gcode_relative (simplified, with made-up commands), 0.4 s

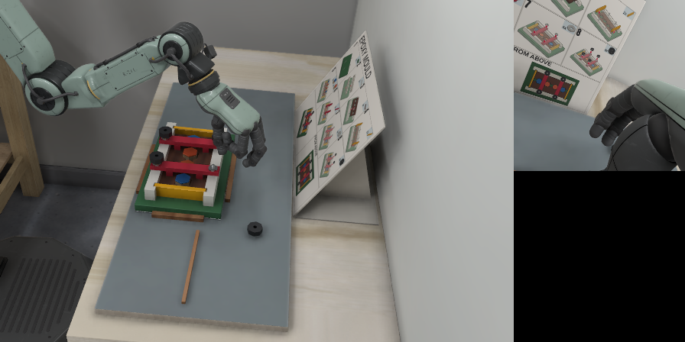R 684 -169 134, -1 0 -100, 90 -43 -1, 44, tips 19 24 149, 31 87 150, 8 88 150, -13 49 80. Base. Camera 681 -1146 892, 4 77 -64, 100 0 7

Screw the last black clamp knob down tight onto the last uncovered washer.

G91 G1 X33.4 Y-84.6 Z-3.1 A0.2 B0.1 C13.0 S44.0
